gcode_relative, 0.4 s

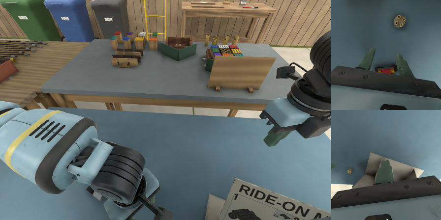R 355 -282 1002, 0 0 -100, 8 -100 0, 0. L 287 44 837, -8 -6 -100, -58 81 0, 54. Base. Head -7 46. Camera 200 -10 1297, 69 -8 -72, -12 -99 0

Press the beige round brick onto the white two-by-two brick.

T1 G91 G1 X0.0 Y0.0 Z0.0 A0.0 B0.0 C0.0 S0.9
T2 G91 G1 X-73.6 Y-26.4 Z-31.5 A2.8 B-3.7 C-7.3 S53.6
